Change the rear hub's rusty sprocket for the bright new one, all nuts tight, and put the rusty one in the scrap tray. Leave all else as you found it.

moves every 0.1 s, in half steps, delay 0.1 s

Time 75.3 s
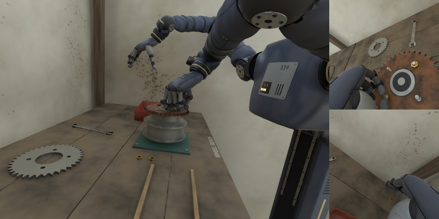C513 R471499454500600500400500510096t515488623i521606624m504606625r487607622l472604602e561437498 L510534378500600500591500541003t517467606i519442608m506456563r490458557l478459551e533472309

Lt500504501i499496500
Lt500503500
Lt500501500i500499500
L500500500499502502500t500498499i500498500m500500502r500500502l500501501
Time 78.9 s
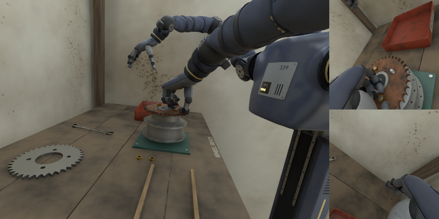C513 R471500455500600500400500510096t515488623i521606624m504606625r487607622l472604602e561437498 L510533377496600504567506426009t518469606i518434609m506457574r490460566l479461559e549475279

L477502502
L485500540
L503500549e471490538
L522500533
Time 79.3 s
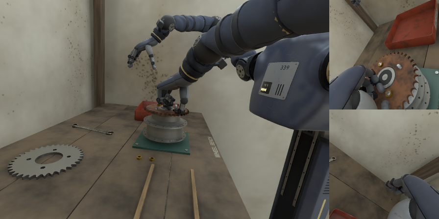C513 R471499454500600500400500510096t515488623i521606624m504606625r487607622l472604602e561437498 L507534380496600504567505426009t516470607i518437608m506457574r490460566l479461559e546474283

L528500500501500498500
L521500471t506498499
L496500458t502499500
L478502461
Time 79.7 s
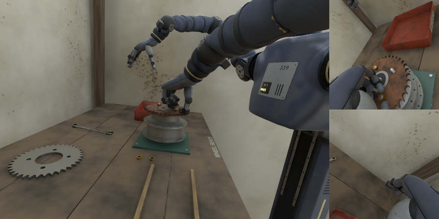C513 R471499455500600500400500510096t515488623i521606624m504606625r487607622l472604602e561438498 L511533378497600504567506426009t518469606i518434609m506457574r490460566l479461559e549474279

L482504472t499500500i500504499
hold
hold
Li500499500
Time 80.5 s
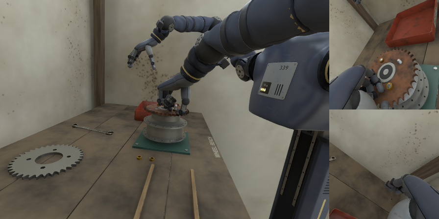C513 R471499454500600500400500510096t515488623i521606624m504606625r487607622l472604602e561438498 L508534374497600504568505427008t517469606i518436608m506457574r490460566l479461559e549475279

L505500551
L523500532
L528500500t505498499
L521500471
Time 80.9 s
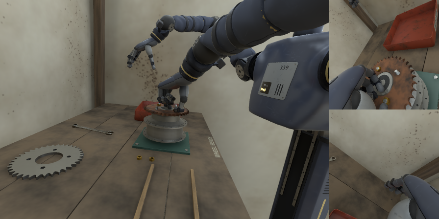C513 R471499453500600500400500509096t515488623i521606624m504606625r487607622l472604602e560438498 L511534380497600504568505427009t516470607i518436608m506457574r490460566l479461559e546474283

L496500458
L477502465t499500500i500502500
L474504500t499500500i500504499
L484502539e470492537
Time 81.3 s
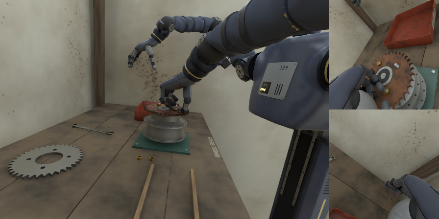C513 R471499454500600500400500510096t515488623i521606624m504606625r487607622l472604602e561438498 L507534376497600504568505427007t517469606i518437608m506457574r490460566l479461559e549475280

L505500551
L523498535
L531500500
L521500468t507496499
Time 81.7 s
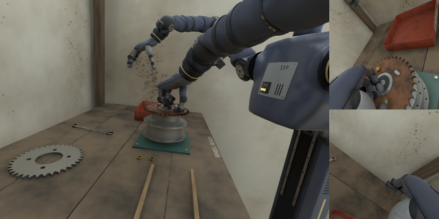C513 R471499454500600500400500509096t515488623i521606624m504606625r487607622l472604602e560437498 L510534381497600504568505426010t514472607i518437608m506457574r490460566l479461559e546473283

L496500455t503498499
L477502465t501500500
L476504501
L485500540t499501500e470492537
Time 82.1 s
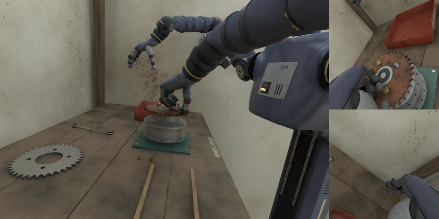C513 R471499454500600500400500510096t515488623i521606624m504606625r487607622l472604602e561438498 L508534375497600504568505427007t518469606i518436608m506457574r490460566l479461559e549475280

L505498551
L523498535
L528500500t504498499
L518502468t506497498
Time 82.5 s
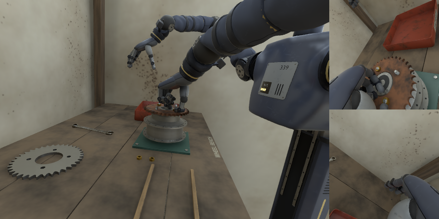C513 R471499454500600500400500509096t515488623i521606624m504606625r487607622l472604602e560437498 L511534381497600504568505426008t517470607i518437608m506457574r490460566l479461559e546473283

L494500457t501499500
L478500464
L477504499e491496511
L485500540e470492537
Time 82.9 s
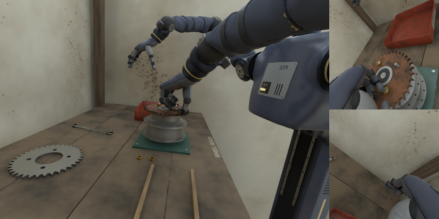C513 R471499454500600500400500510096t515488623i521606624m504606625r487607622l472604602e561437498 L508534375497600504568505427008t518469607i518437608m506457574r490460566l479461559e549474280

L505498551e471490538
L522500536e484496523
L527500499
L517502467t505497498
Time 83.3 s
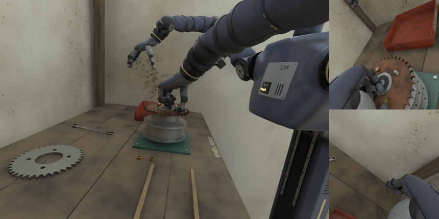C513 R471499454500600500400500509096t515488623i521606624m504606625r487607622l472604602e560437498 L510534382497600504567505426009t516471607i518437608m506457574r490460566l479461559e546473283

L494502454t501499499
L480500465
L476502501
L485500540
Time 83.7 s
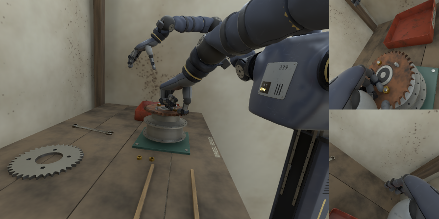C513 R471499454500600500400500510096t515488623i521606624m504606625r487607622l472604602e561437498 L508534375497600504568505427008t518469606i518436608m506457574r490460566l479461559e549474280

L505500551e471490538
L522500536
L527500502
L518500468t505497499
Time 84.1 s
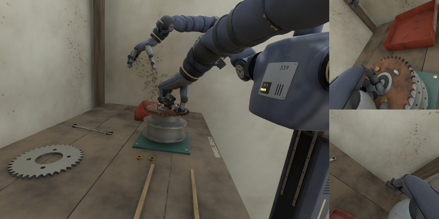C513 R471499453500600500400500509096t515488623i521606624m504606625r487607622l472604602e560438498 L510534382497600504567505426009t516471607i518437608m506457574r490460566l479461559e546473283

L493500455t501499500
L476500463
L477502499
L485500540
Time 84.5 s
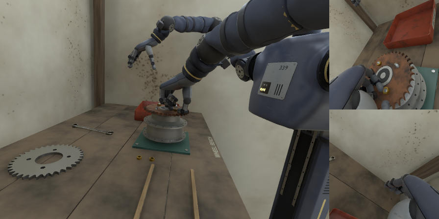C513 R471499454500600500400500510096t515488623i521606624m504606625r487607622l472604602e561438498 L508534375497600504568505427007t518469606i518436608m506457574r490460566l479461559e549474280

L505500551e470490540
L523500535
L528500500
L518502468t505497498
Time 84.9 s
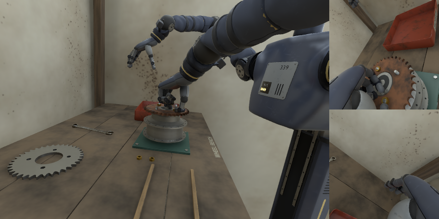C513 R471499454500600500400500509096t515488623i521606624m504606625r487607622l472604602e560437498 L511534381497600504568505426008t517470607i518437608m506457574r490460566l479461559e546473283

L494500457t501499499
L477500458
L480502471
hold
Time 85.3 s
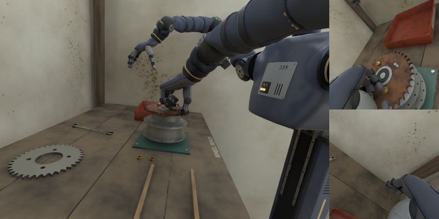C513 R471499454500600500400500510096t515488623i521606624m504606625r487607622l472604602e561437498 L508534374497600504568505427007t518469606i518436608m506457574r490460566l479461559e551474278

hold
hold
hold
hold
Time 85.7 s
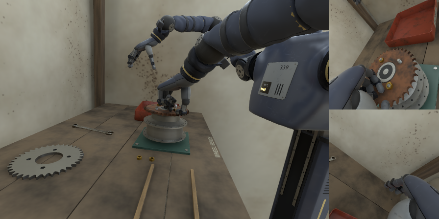C513 R471499454500600500400500510096t515488623i521606624m504606625r487607622l472604602e561437498 L508534374497600504568505427007t518469606i518437608m506457574r490460566l479461559e551474278

L494500526
L491498552e463490545
L505500551e470490540
L523500532e486494520
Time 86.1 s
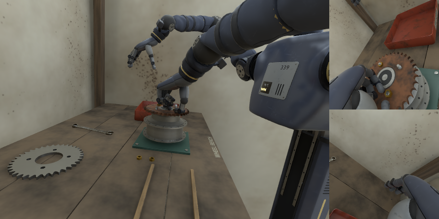C513 R471499454500600500400500510096t515488623i521606624m504606625r487607622l472604602e560437498 L507534380497600503568505427009t516470607i518437608m506457574r490460566l479461559e546473284

L528500500e508500491
L517500470t505498499e527502468
L493500458
L478500464t500500501
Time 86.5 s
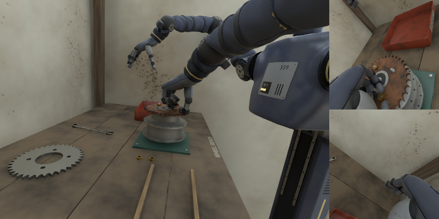C513 R471500455500600500400500510096t515488623i521606624m504606625r487607622l472604602e561437498 L510534377497600504567505426009t518469606i517433609m506457574r490460566l479461559e549473280

L477502497
L487500538t499500500
L505500551
L522500536
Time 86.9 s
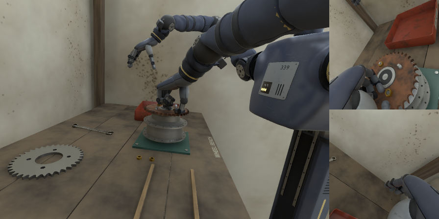C513 R471499454500600500400500510096t515488623i521606624m504606625r487607622l472604602e561437498 L507534380497600504568505427009t516471607i518437608m506457574r490460566l479461559e546473284

L526500500
L517502467t505497498e528498466
L496502455t502499499
L478500467i500501500
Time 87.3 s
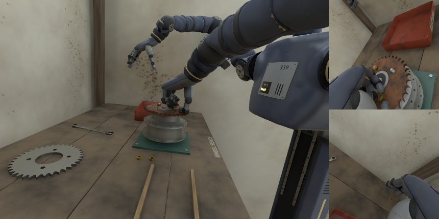C513 R471499455500600500400500510096t515488623i521606624m504606625r487607622l472604602e561437498 L511534378497600504567505426009t518469606i517433609m506457574r490460566l479461559e549473279

L474500500t500500501i501504499
L484500539
L506500549t499500500
L523500535
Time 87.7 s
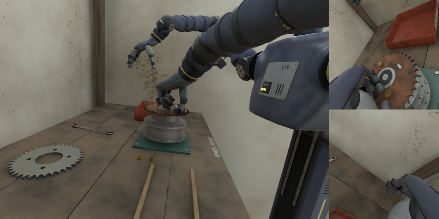C513 R471499454500600500400500510096t515488623i521606624m504606625r487607622l472604602e560437498 L507534380497600503568505427010t514472607i518437608m506457574r490460566l479461559e546473284

L527500499t503497499
L518500468t505497499e528498466
L494500457e529498467
L478500461e521500478
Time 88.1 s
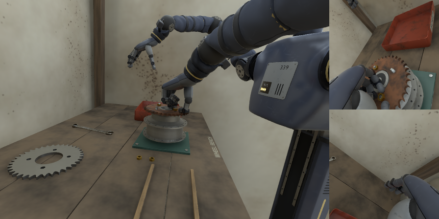C513 R471499455500600500400500510096t515488623i521606624m504606625r487607622l472604602e561437498 L511534378497600504567505426009t518469606i518433609m506457574r490460566l479461559e549473280

L482502472t499500500
L493500489i500503499
Li500501500
hold
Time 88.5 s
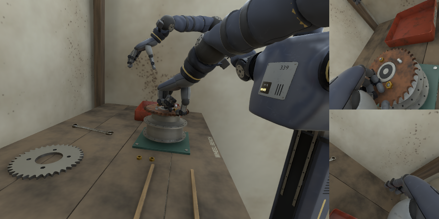C513 R471499454500600500400500510096t515488623i521606624m504606625r487607622l472604602e561437498 L508534373497600504568505427007t517469606i518437608m506457574r490460566l479461559e551473278

hold
Li500499500
L497500513
L491500539
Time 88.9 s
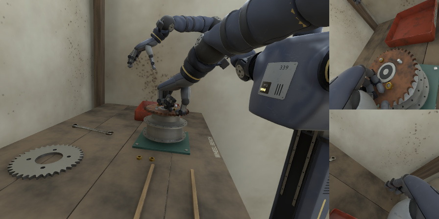C513 R471499454500600500400500510096t515488623i521606624m504606625r487607622l472604602e561437498 L508534374497600504568505427007t517469606i518437608m506457574r490460566l479461559e550473279

L498500553
L517500545
L526500516t502499499
L527500483t506498499
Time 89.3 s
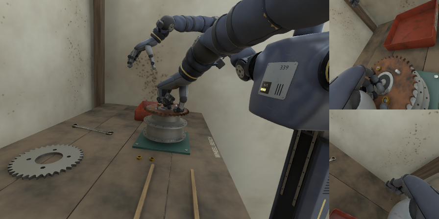C513 R471499453500600500400500509096t515488623i521606624m504606625r487607622l472604602e560437498 L510534381497600504568505427009t514470607i518436608m506457574r490460566l479461559e546473284

L508500462t505499499
L485500459t502500500e526498472
L475502480t500501500i500504499
L478500521t499500500i500505498
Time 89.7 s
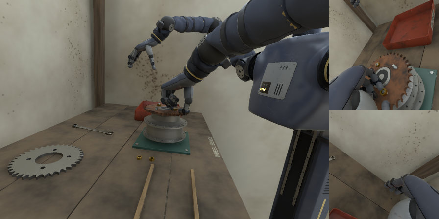C513 R471499454500600500400500510096t515488623i521606624m504606625r487607622l472604602e561438498 L508534375497600504568505426008t518469606i518436608m506457574r490460566l479461559e550473279

L495500547i500501499
L516500547
L527498517
L525500482t506497499
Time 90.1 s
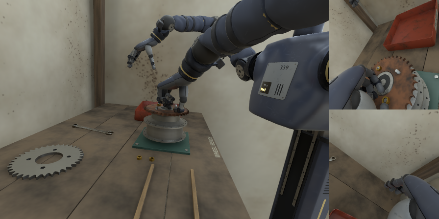C513 R471499454500600500400500509096t515488623i521606624m504606625r487607622l472604602e560437498 L509534381497600504568505427010t513472608i518437607m506457574r490460566l479461559e546472284

L506502458e532500461
L486500457t501500500e527498470
L472502480e504498495
L478502521t499500500i500505499
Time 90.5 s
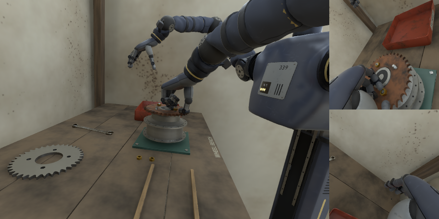C513 R471499455500600500400500510096t515488623i521606624m504606625r487607622l472604602e561437498 L509534375497600504568505427008t518469606i518435608m506457574r490460566l479461559e550472279

L495500547i500501500
L516498547
L526498516
L525500482t506497498
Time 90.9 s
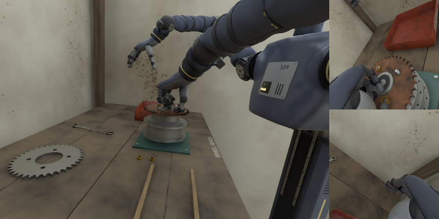C513 R471499454500600500400500509096t515488623i521606624m504606625r487607622l472604602e560437498 L510534381497600504568505426009t515471607i518437608m506457574r490460566l479461559e546472284

L504502457t503498499
L484500456t501500500
L474502478t499500500e505496497
L479502522i500504499e477492531
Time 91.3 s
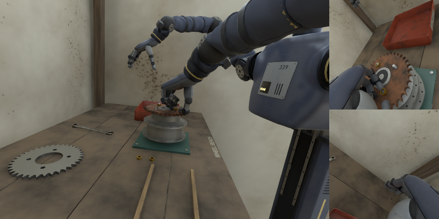C513 R471499454500600500400500510096t515488623i521606624m504606625r487607622l472604602e561437498 L508534375497600504568505426008t518469606i518436608m506457574r490460566l479461559e550473279

L493498549i500501500
L515498548
L526498516
L525500482t505497499
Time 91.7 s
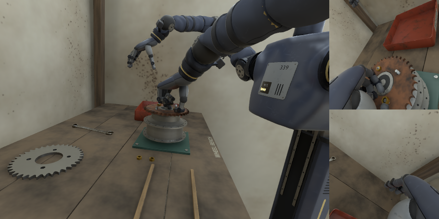C513 R471499454500600500400500509096t515488623i521606624m504606625r487607622l472604602e560437498 L510534381497600504568505426009t516471607i518437608m506457574r490460566l479461559e546472284

L505502460t503498499
L483502458t501499500
L474502478
L479500519i500503499e479492529
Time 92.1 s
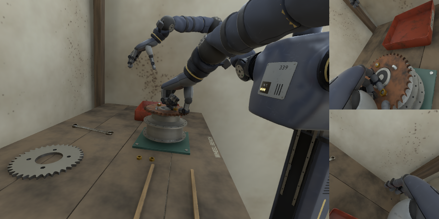C513 R471499455500600500400500510096t515488623i521606624m504606625r487607622l472604602e561437498 L509534375497600504568505427008t518469606i518436608m506457574r490460566l479461559e550473279

L495500547
L516500547
L526498516t501499500
L524500481
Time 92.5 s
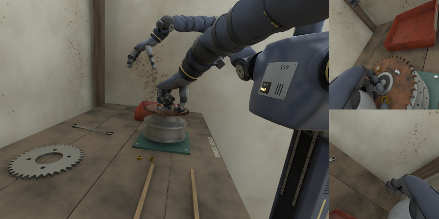C513 R471499454500600500400500509096t515488623i521606624m504606625r487607622l472604602e560437498 L510534382497600504568505426010t516472608i518437608m506457574r490460566l479461559e546472284

L504502454t501498499
L484502456
L480502468
L490500484
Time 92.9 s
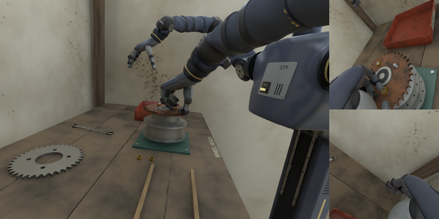C513 R471499454500600500400500510096t515488623i521606624m504606625r487607622l472604602e561437498 L509534374497600504568505427008t518469606i518436608m506457574r490460566l479461559e551473278

hold
Lt500501500
hold
hold
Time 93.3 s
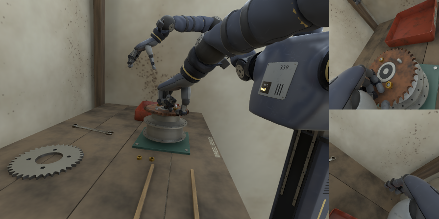C513 R471499454500600500400500510096t515488623i521606624m504606625r487607622l472604602e561437498 L508534373497600504568505427008t518469606i518437608m506457574r490460566l479461559e551473278

L498496512t500503500i500497500
L498494524498496499500e481486526
L501498527495492496500
L508500522492490494500
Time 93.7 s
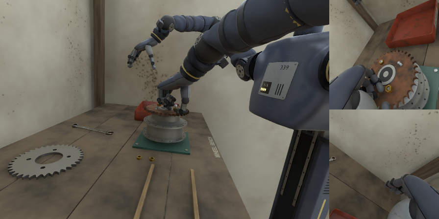C513 R471499454500600500400500510096t515488623i521606624m504606625r487607622l472604602e561437498 L508533376498600503569504428012t518472606i518434608m506457574r490460566l479461559e548471282

L508500512
L503500503498498499500
L501500498
hold
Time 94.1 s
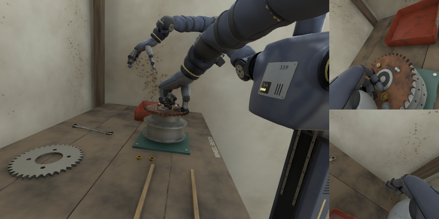C513 R471499454500600500400500510096t515488623i521606624m504606625r487607622l472604602e561437498 L509533379500600500572500431012t518472606i518434608m506457574r490460566l479461559e546470284

Lt500496500i500505500
Lt500495500
Li501505500
Li501505500
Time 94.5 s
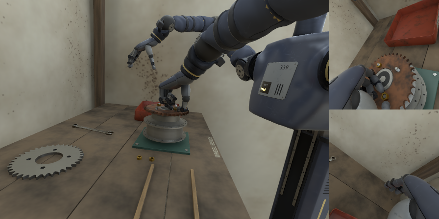C513 R471499454500600500400500510096t515488623i521606624m504606625r487607622l472604602e561437498 L509533379500600500572500431006t518468606i518439608m506457574r490460566l479461559e546470284

Lt500499500i501505500
Lt500498500i500505500
Lt500499500i500501499
Lt500498498i500504497m500500499
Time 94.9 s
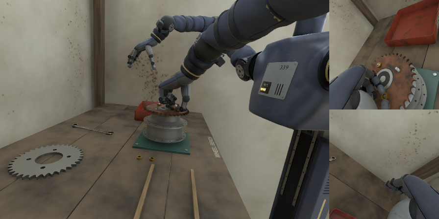C513 R471499454500600500400500510096t515488623i521606624m504606625r487607622l472604602e561437498 L509533379500600500572500431003t518467607i518442609m506457574r490460566l479461559e546470284

Lt500495497i501506496m500500497r500500497l500500498
Lt501493496i502509495l501500497
L500500500500498500500m500500497r500500497
L501496498500490500500t501493497i502509496m500500497r500500497l501499497
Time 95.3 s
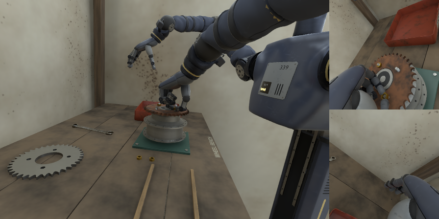C513 R471499454500600500400500510096t515488623i521606624m504606625r487607622l472604602e561437498 L509533379500600500572500431001t518466605i519443607m507456571r490460563l479461557e546470284

L501494498500482500500m500500497
L503492500500480500500m500500497r500500497l500500498
L503492500500482500500m500500497r500500497l500500498
L500490500500490500500
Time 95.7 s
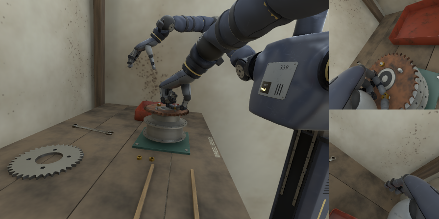C513 R471499454500600500400500510096t515488623i521606624m504606625r487607622l472604602e561437498 L509532378500600500581500442001t518466606i520443608m507456567r491460559l479461554e546468286

L500488500m500500497r499499498l500499498
L498486496
L497484487500504500500
L490484468500510500500t501493497m500499498r500499499l500499499
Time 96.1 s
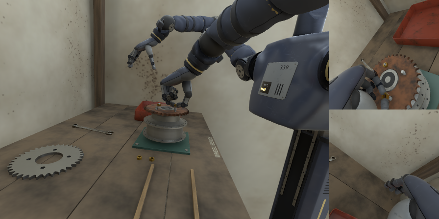C513 R471499454500600500400500510096t515488623i521606624m504606625r487607622l472604602e561437498 L509529378500600500582500442001t518466606i520443608m507456564r490459557l479460552e547467285

L482490446500516500500e537504455
L478502430500522500500e544516446
L477516421500524500500r500499499e546530444
L482540428500518500500e539538452
